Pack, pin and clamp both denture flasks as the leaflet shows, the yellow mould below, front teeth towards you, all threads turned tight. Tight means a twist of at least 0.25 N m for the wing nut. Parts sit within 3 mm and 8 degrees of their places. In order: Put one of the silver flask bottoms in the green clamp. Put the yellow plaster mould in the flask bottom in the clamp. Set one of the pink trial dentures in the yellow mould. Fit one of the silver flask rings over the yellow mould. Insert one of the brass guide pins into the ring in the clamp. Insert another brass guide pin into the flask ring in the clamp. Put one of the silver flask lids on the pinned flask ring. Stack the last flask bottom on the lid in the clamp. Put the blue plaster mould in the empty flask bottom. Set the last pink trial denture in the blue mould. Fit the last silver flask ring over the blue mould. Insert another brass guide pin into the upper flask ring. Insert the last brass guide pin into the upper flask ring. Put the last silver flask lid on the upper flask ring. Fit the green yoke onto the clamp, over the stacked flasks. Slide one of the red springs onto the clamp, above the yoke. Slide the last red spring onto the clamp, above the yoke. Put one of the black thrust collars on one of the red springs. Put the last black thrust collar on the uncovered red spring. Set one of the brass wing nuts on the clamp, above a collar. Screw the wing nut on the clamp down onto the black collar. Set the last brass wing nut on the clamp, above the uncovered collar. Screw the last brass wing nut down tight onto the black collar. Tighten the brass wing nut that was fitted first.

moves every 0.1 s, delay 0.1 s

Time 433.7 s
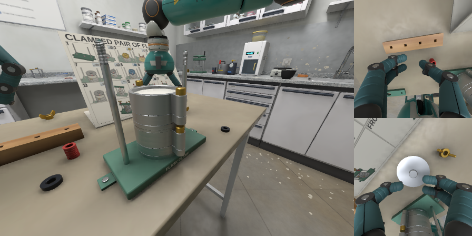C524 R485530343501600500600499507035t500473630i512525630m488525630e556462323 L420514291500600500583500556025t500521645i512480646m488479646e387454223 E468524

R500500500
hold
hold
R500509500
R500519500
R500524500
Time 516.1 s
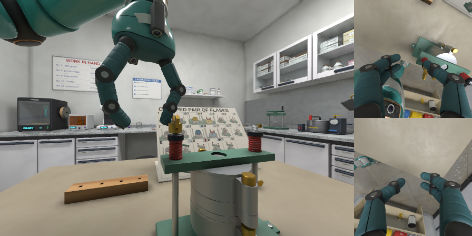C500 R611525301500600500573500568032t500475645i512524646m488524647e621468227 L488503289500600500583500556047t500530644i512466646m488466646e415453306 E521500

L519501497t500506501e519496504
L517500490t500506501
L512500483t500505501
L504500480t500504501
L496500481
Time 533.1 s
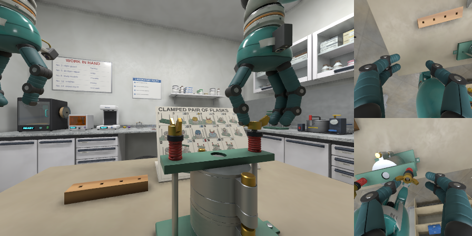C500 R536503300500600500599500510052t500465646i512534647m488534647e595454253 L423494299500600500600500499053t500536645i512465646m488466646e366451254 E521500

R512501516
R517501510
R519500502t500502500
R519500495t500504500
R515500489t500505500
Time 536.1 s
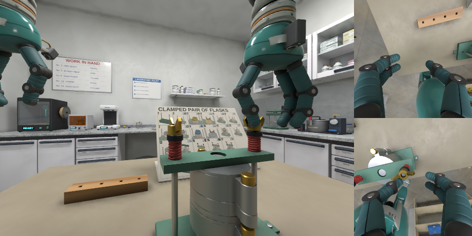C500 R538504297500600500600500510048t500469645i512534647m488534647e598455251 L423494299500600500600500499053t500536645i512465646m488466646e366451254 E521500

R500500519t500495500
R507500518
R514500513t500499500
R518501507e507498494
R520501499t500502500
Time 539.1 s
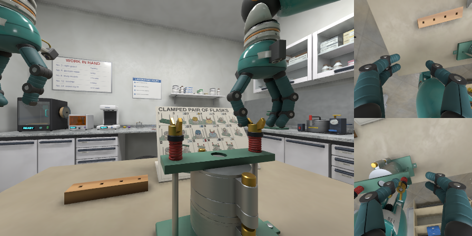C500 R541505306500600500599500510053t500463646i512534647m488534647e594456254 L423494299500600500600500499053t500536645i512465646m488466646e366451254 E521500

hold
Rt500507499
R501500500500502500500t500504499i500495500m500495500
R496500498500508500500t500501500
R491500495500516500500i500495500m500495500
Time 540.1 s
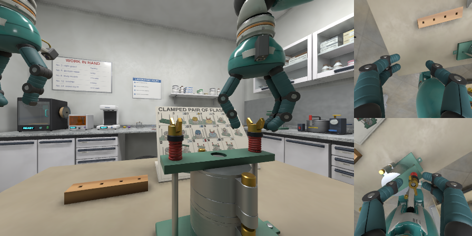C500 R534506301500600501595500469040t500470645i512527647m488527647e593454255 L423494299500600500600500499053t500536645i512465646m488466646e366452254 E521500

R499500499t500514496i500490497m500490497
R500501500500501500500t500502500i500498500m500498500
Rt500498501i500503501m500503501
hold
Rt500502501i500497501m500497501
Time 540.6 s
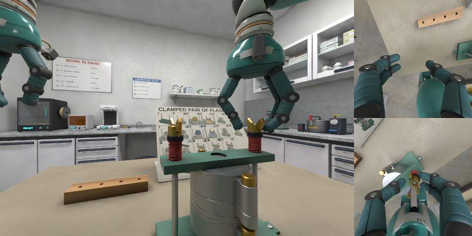C500 R533506300500600500593500464032t500475645i512524646m488524646e592453254 L423494299500600500600500499053t500536645i512465646m488466646e366452253 E521500

hold
Ri500495500m500495500
Rt500504501i500494500m500494500
Rt500505500i500494500m500494500
Rt500505500
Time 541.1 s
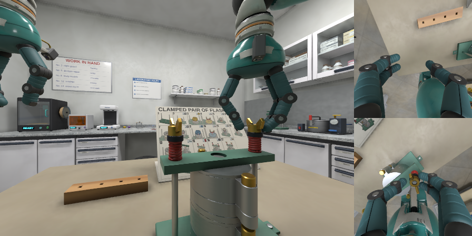C500 R533506300500600500593500464023t500479646i512518647m488519647e592453254 L423494299500600500600500499053t500536645i512465646m488466646e366452253 E521500

Rt500506500i500494500m500499500
Rt500505500i500494500m500500499
Rt500505500i500494500
Rt500504498i500496498m500495498
Rt500513494i500489495m500487496
Rt500521489i500482491m500480493
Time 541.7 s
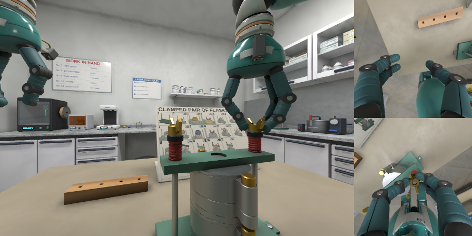C500 R533506300500600500593500464013t500485646i512513648m488517647e592453254 L423494299500600500600500499053t500536645i512465646m488466646e366452253 E521500

Rt500524487i500479490m500479492
Rt500518491i500484492m500484494
Rt500517492i500485493m500485495
Rt500519491i500483492m500483494
Rt500522489i500481491m500481493
Rt500523488i500480490m500480491
Rt500520489i500486493m500481492
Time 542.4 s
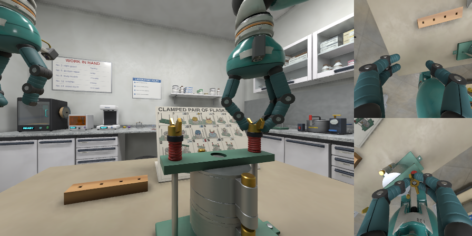C500 R533506300500600500593500464009t500487645i512510646m488516647e592453254 L423494299500600500600500499053t500536645i512465646m488466646e366451253 E521500

Rt500522488i500484492m500479491
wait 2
R500500500500520501500
R501500501500540501500
R501500500500547500500
R501500500500548500500i500486493
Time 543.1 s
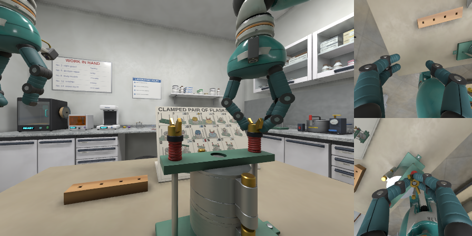C500 R533506300500600500579500439008t500487644i512508645m488516647e592452254 L423494299500600500600500499053t500536645i512465646m488466646e366452253 E521500

R501500500500549501500e499489496
R501500500500546501500
R500500500500528500500
R499500500500510500500i500488494m500477490
hold
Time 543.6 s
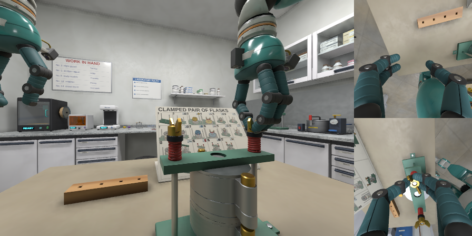C500 R534506300500600500513500401007t500488644i512507645m488517647e592448252 L423494299500600500600500499053t500536645i512465646m488466646e366452254 E521500

hold
R500500500500521500500
R501500500500541500500i500489495
R501500499500548500500
R500500499500549500500
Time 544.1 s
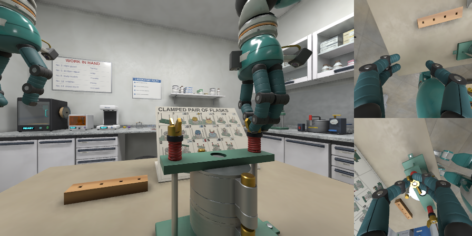C500 R535506300500600500482500402007t500488644i512506644m488517647e592447252 L423494299500600500600500499053t500536645i512465646m488466646e366451254 E521500

R499500500500549501500i500492497m500475489
R498500500500546501500i500500501m500472488e497489496
R498500501500529500500
hold
R499500503501503500500
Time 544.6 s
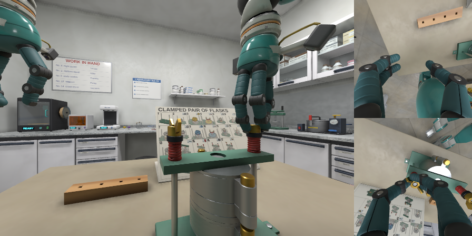C500 R535507299500600500418500443005t500488644i512501643m488519647e591442250 L423494299500600500600500499053t500536645i512465646m488466646e366452254 E521500

Rm500474489
hold
R499500503500503500500i500501500m500473488
R499500502500510500500
R500500501501517500500
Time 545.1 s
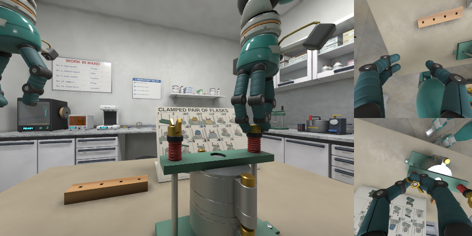C500 R535506299500600500417500444005t500488644i512502643m488519647e591442250 L423494299500600500600500499053t500536645i512465646m488466646e366452254 E521500

R500500501501513500500
hold
hold
R500500501500511500500i500502502
R500500500500518500500
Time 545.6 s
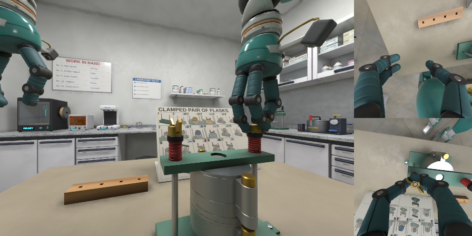C500 R535507299500600500410500457005t500488644i512502643m488519647e591441249 L423494299500600500600500499053t500536645i512465646m488466646e366452254 E521500

R500500500500513500500
hold
hold
R500500500500510500500
R500500500500517500500
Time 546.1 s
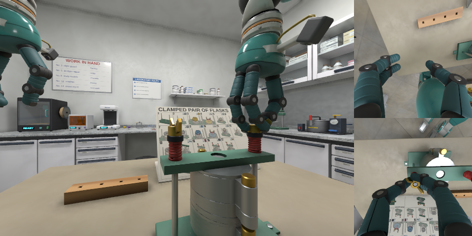C500 R535506298499600500404499471006t500488644i512503644m488520647e591441249 L423494299500600500600500499053t500536645i512465646m488466646e366452253 E521500

R500500500500513499500
hold
hold
R500500500500510500500
R500500500500516500500
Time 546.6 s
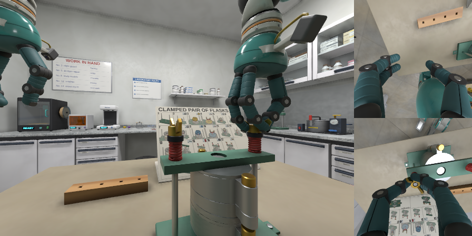C500 R535506298500600500401500484006t500489644i512503644m488520647e591440249 L423494299500600500600500499053t500536645i512465646m488466646e366452253 E521500

R500500500501512500500
hold
hold
Rt500516492m500477491
Rt500506498m500492498
Rt500499500i500501500m500501500
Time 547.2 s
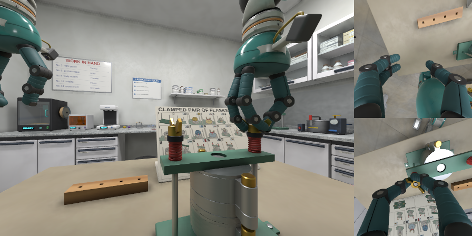C500 R535506298499600500400499496007t500488644i512503644m488522648e591439248 L423494299500600500600500499053t500536645i512465646m488466646e366452253 E521500

Rt500498500i500502500m500502500
Rt500497500i500504500m500502500
Rt500497500i500506501m500502500
Rt500488500i500518502m500508499
Rt500486500i500523502m500508498
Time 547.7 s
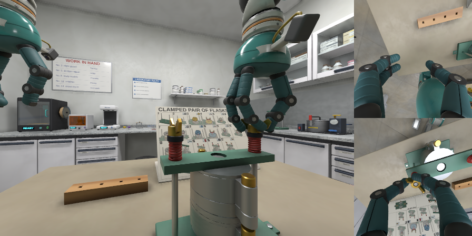C500 R535506298500600501400500499016t500483645i512506644m488527648e591439248 L423494299500600500600500499053t500536645i512465646m488466646e366452253 E521500

Ri500526501
Rt500496500i500514500m500499499
Rt500501500i500502500m500495500
Rt500502501i500496501m500493501
hold
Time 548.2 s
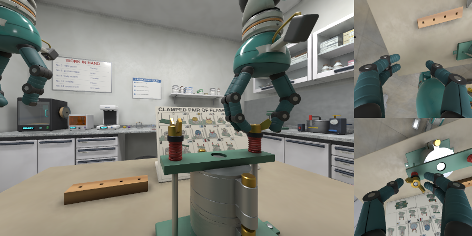C500 R535506298500600501400500499041t500472645i512529646m488530646e591439248 L423494299500600500600500499053t500536645i512465646m488466646e366452253 E521500

Rm500497500
hold
Rm500497499
R501495500
R501488500
R500479500
R499474500499497500500m500497499
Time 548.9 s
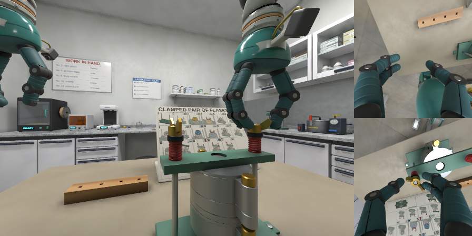C500 R535504298500600501400500499037t500473646i512526647m488527647e591438247 L423494299500600500600500499053t500536645i512465646m488466646e366452253 E521500

R493475499500485500500
R487480497500472500500m500500501
R483486496500463499500m500501501
R482492496500459499500e490500507
R481496496500458500500
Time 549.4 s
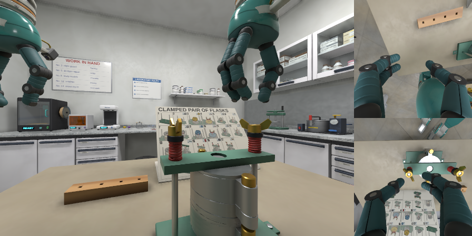C500 R530492297500600500407500462036t500473646i512526647m488526647e587435248 L423494299500600500600500499053t500536645i512465646m488466646e366452253 E521500

R481496496500457500500
R481498496500457500500
R481498496501457500500
R481500496501458500500
R481500496500458499500
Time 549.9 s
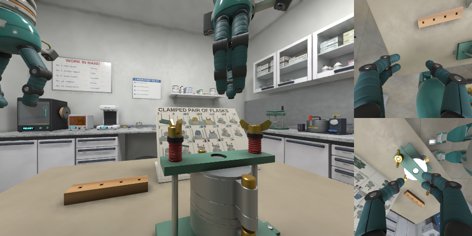C500 R520491295500600500464500407036t500473646i512526647m488526647e582438253 L423495299500600500600500499053t500536645i512465646m488466646e366452253 E521500

R481500496500457499500
R481501496500457500500
R481502496501458500500
R481503496501458500500
R481504496500457500500
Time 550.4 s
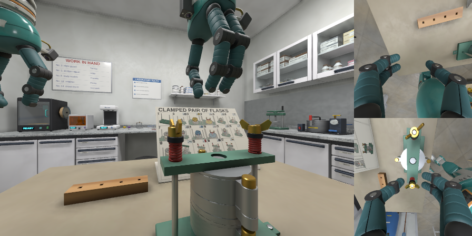C500 R509491293500600500542500409036t500473646i512526647m488526647e575443259 L423495299500600500600500499053t500536645i512465646m488466646e366452253 E521500

R481505496500457500500
R481508496500458500500e487508508
R482511496500460500500
R487513497500470500500
R492511498501482500500
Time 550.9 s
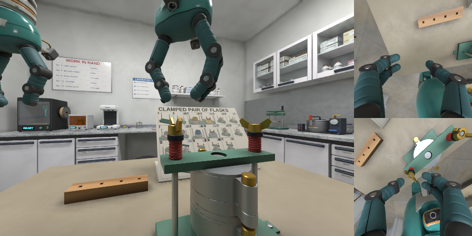C500 R499494290500600500594500467036t500473646i512526647m488526647e568448264 L423494299500600499600500499053t500536645i512465646m488466646e366451254 E521500

R497508499500492500500
R499503500
R500501500500500500500
R500500500
hold
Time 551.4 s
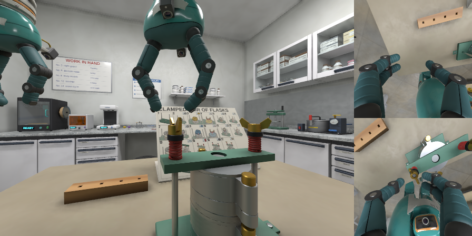C500 R497498290500600500599500484036t500473646i512526647m488526647e567450265 L423494299500600500600500499053t500536645i512465646m488466646e366451253 E521500

hold
hold
R500508501
R500517502
R500519502
R500516501
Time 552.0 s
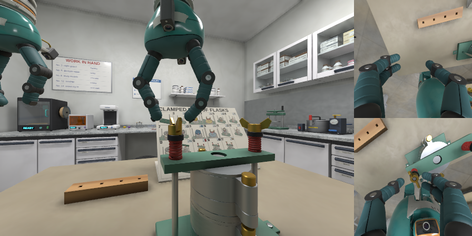C500 R497502291500600500599500484036t500473646i512526647m488526647e567452266 L423494299500600500600500499053t500536645i512465646m488466646e366451254 E521500

R500510500
hold
hold
Rt500505500i500495500m500495500
Rt500506500m500494500
Rt500506500i500494500m500494500
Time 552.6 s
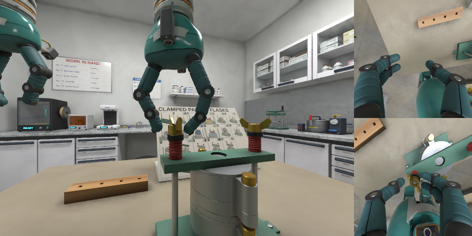C500 R497506291500600500599500484032t500475646i512524647m488524647e567454266 L423494299500600500600500499053t500536645i512465646m488466646e366451254 E521500

Rt500506500i500494500m500494500
Rt500506500i500494500m500494500
Rt500506500i500494500m500494500
Rt500506500i500494500m500499500
Rt500506500i500494500m500500499
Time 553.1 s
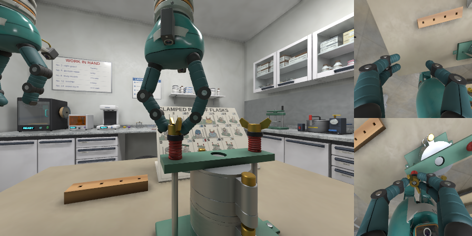C500 R497506291500600500599500484016t500484646i512516647m488518648e567454266 L423494299500600500600500499053t500536645i512465646m488466646e366451254 E521500

Rt500501500i500494500
Ri500494500
Rt500499499i500494499
Ri500493499
Rt500511496i500493497m500492498
Rt500520491i500486493m500486495
Rt500520491i500486492m500485494
Ri500487493
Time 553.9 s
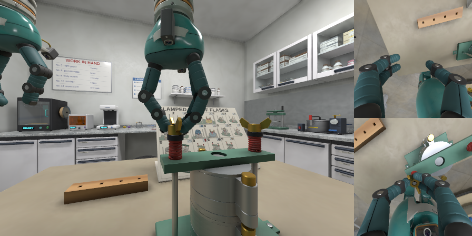C500 R497506291500600500599500484008t500488645i512507646m488518647e567454266 L423494299500600500600500499053t500536645i512465646m488466646e366451253 E521500

Rt500519491i500487494m500484494
Rt500521490i500487494m500482493
Rt500523488i500487494m500480492
Rt500524487m500479491
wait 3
R501499499500516500500
R501500500500532500500
R501500500500538500500
R501500499499539501500i500493497m500475490
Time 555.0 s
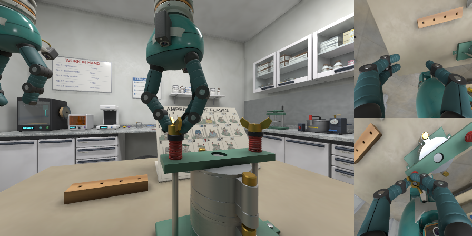C500 R497506291500600500592500462004t500489645i512501644m488519647e567453266 L423494299500600500600500499053t500536645i512465646m488466646e366451253 E521500

R501500499500539501500
R500500499500537500500
R499500498500525500500
Ri500494497m500477491
R498500499
